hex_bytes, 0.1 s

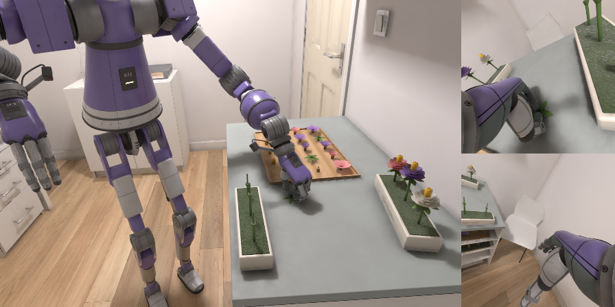R -377 269 485, 0 100 0, 61 0 -79, 96, tips 15 -12 123, 21 106 124, 4 106 125, -13 107 122. L 157 541 704, 0 100 0, -55 0 84, 1, tips 17 -34 106, 19 -56 107, 6 -43 72, -10 -40 64. Base. Camera 542, -3 47 88, 100 6 0

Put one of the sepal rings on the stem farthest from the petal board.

8008008008008008000008008008008008008008008008008008008008008007D7800800800FFF8008008008008008008017FF7E98007FF7E9800800800
